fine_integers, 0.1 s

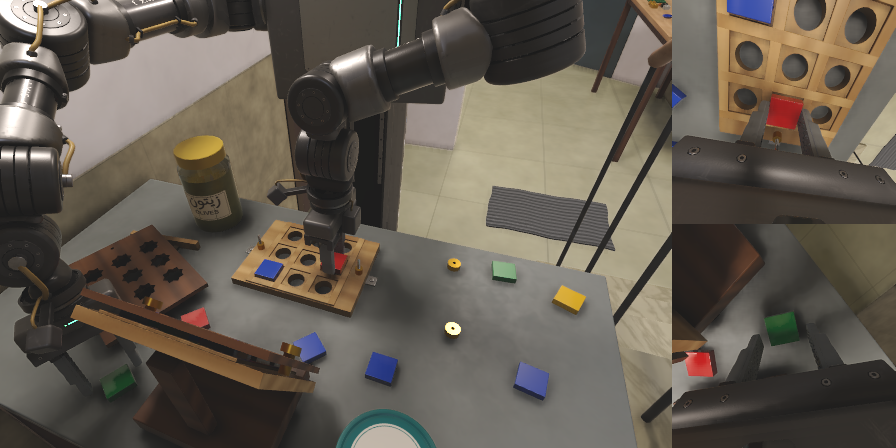R 696 -277 25, 16 19 -97, 76 -65 0, 56. L 450 -2 37, 0 0 -100, -98 20 0, 37. Base. Camera 913 101 517, -75 -15 -65, -17 98 -4
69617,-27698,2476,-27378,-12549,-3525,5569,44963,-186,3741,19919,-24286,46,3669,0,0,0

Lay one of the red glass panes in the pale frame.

69532,-27762,1857,-27394,-12547,-3547,5569,44897,-219,3182,19924,-24298,62,2723,1,0,0
